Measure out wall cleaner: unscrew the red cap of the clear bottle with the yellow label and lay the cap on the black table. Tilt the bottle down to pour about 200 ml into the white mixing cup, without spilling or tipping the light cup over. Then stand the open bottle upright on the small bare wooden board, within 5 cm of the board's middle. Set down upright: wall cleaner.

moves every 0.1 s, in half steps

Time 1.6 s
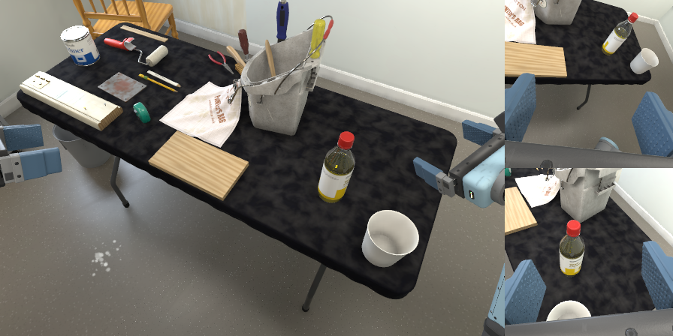C554 R576613340460536585580469551094e597684253 L415603335572542556568477430094e344669273

hold
L500502500
R500498500 L500506500
Re508502509 L500512500e500512500
Re514506512 L500518500e500520503
Re517506514 L500522500e500524503
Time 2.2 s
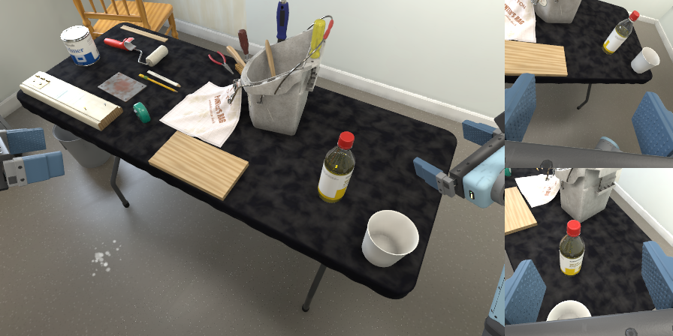C554 R576613340460536585580469551094e599684254 L415606335572542556568477430094e344672273

Re518506516 L500526500e501526501
Re520506517 L500530500e500532500
Re521506519 L500534500e500534500
Re522506520 L500538500e500538500
Re522506520 L500540500e500540500
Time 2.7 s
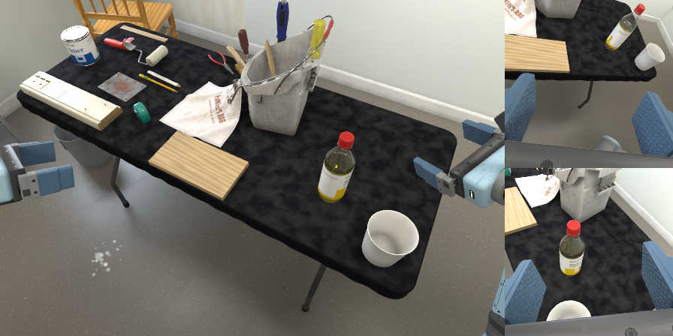C554 R576613340460536585580469551094e604686259 L415615335572542556568477430094e344681273

Re522506520 L500542500e500540500
Re524504519 L500542500e500540500
Re522504517 L500542500e500542500
Re521504516 L500540500e500540500
Re520502514 L500538500e500538503
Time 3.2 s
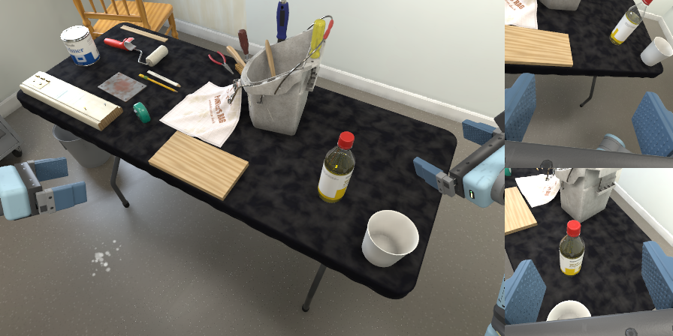C554 R576613340460536584580469551094e610688264 L415627335572542556568477430094e344693273

Re518502513 L500534500e500536503
Re515502510 L500530500e501532501
R500500500e513502507 L500528500e500528500
Re511502506 L500524500e500524500
R500502500 L500518500e500518500
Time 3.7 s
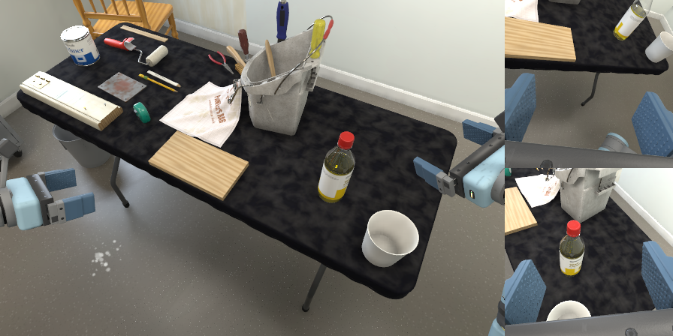C554 R576613340460536584580469551094e614688266 L415635335572542556568477430094e344701273

R500502500 L500512500e500512500
L500508500
hold
hold
hold
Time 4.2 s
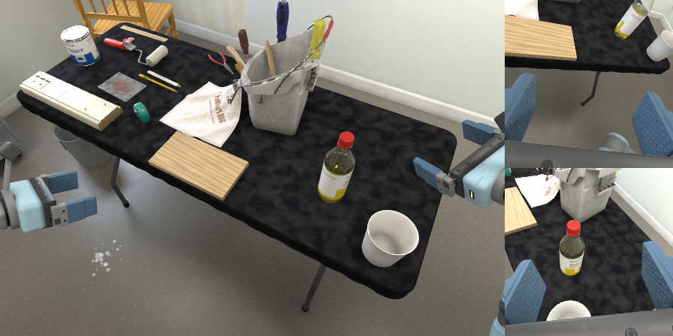C554 R576613340460536585580469551094e615688267 L415637335572542556568477430094e344703273

R500496506497496500500 L504500499501500501500
R501492516496492499500 L510500499
R501486530493484498500 L518498502504502504500
R499480542490476498500 L525496503506504506500
R499480551486472497500 L531496503507504507500
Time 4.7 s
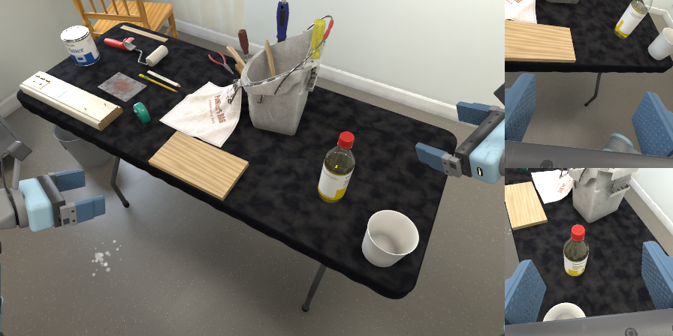C554 R576609348449542575571472564094e619679269 L419636336571542556567482428094e345702275

R498484558486468497500 L535496502508504509500
R499490562486466497500 L541496502510504510500
R499498565486466497500 L545496503510506510493
R499512568489464497500 L548496504511506511500
R498526566490464498500 L549496502511506511485
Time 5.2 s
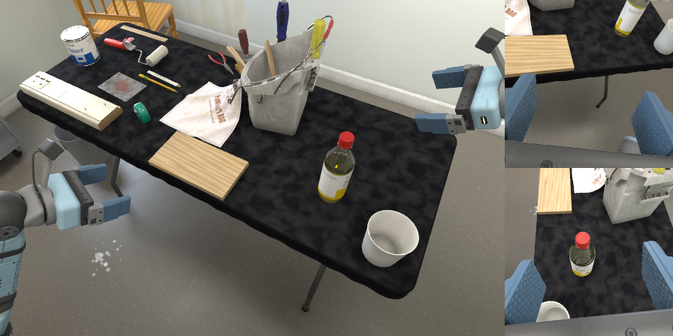C554 R576609366430553548544480587094e625652269 L432635336570544557565496424082e349697280

R498546564491468503500 L554498504513506513500e529484524
R496562562493470504500e494376500 L557498504514508514493
R494580556493472507500 L557500504511508514500
R489592547493474510500 L552500505511508514493
R491600534494480511500 L551502506511506511500
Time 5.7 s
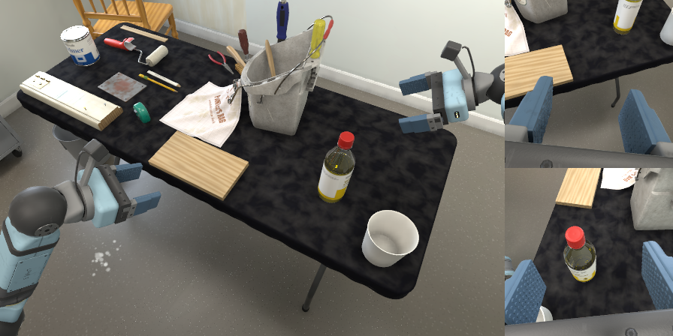C554 R574629381416550523520489597094e623623271 L447635338567547557558514420065e357692287

R491602523496484513500 L547502505510506510500
R491604511497488514500 L542502503510506510500
R490604504496492515500 L537502503510506510500
R490604498497494517500 L537502503508506509500
R490602493497494517500 L534502503508506509497
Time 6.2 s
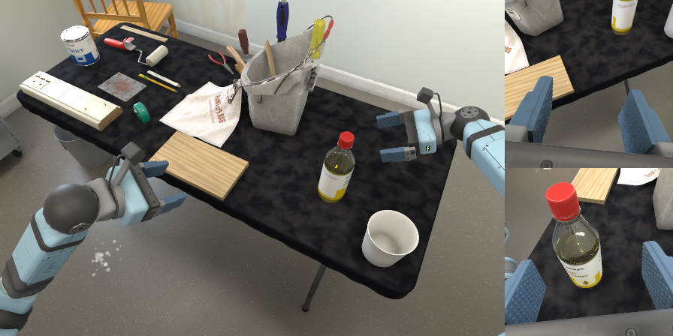C554 R571658383408537513511495599094e621626278 L458636339566548558552526419065e362687291

R490602487495496518500 L531502503508504509500
R490602484495498518500 L528504503506504509500
R493592482497498517500 L525504503504504507500
R493578482497498514500 L523504503506504506500e515496504
R495554486498500510500 L514502500
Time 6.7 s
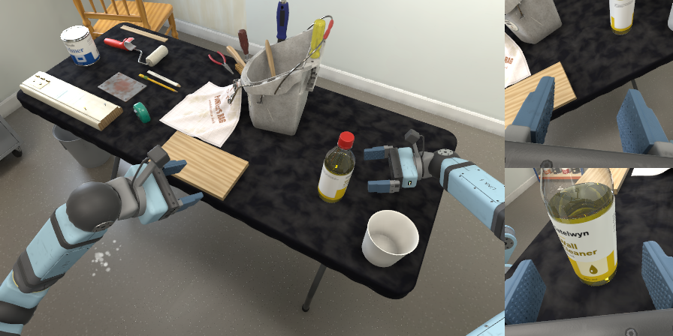C554 R569683378403523509510500600094e620631282 L465637340565549558547534418062e366684294

R496534490500500506500 L508500500501500501500
hold
R500504500
hold
hold
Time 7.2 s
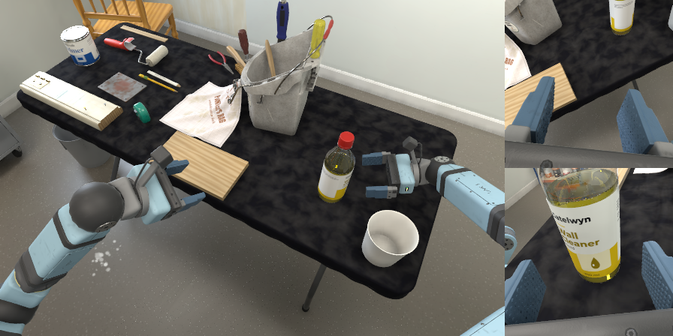C554 R569686378403521509510500600094e619632284 L466636340565550558547535419062e367683294

R490502501499500501500 L500502500517514514500
R476504504 L500500500535528530500
R460508508e484482527 L499500501549538545500
R448510509e478472532 L500500500560544553500
R440510508e478476532 L500500500563548556500
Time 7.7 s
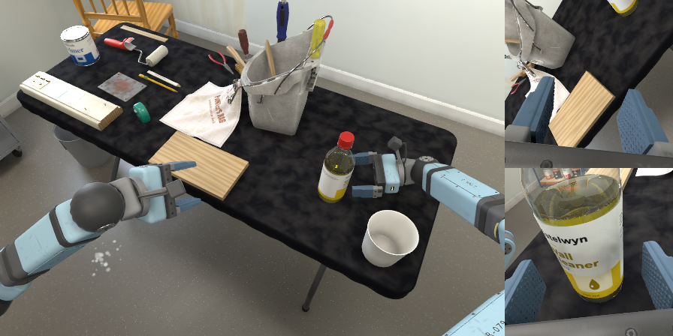C554 R559688379403521509510500600094e616628289 L466637340565549558501576435062e358674295

R442510506 L499500499563550556500
R450506506 L500500500564548558500
R459504504 L500500500561546555500e470444501
R472500502 L500498500552542547500
R483500503 L500500500540532536500
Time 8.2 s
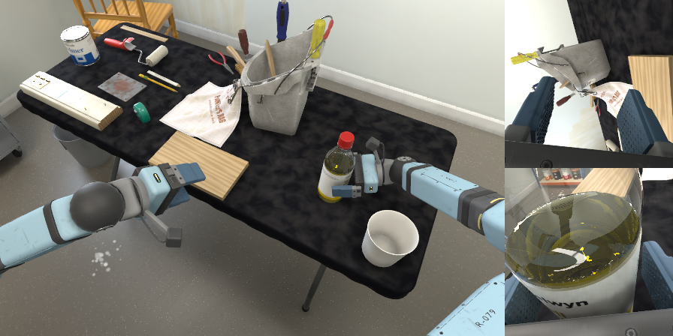C554 R547689380403521509510500600094e612626294 L466636340565549558443582494062e348658296

R493500501 L500500500522516520500
hold
L500500500
R500500500500500500494 L500500500500500500500
hold
L500500500
